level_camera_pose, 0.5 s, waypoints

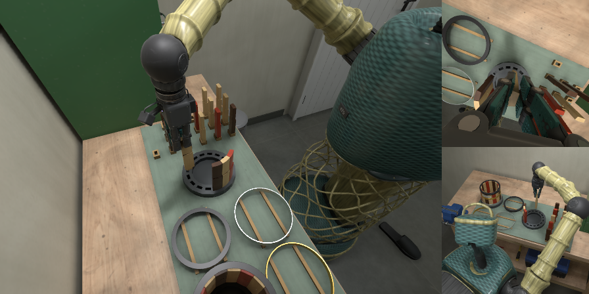R -105 431 393, -1 100 1, -47 -1 88, 13. Base. Camera 653, 1 76 65, 100 -1 0
R474608348499600501453499588013 B500500500

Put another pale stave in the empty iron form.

R487615338500600500499500600007
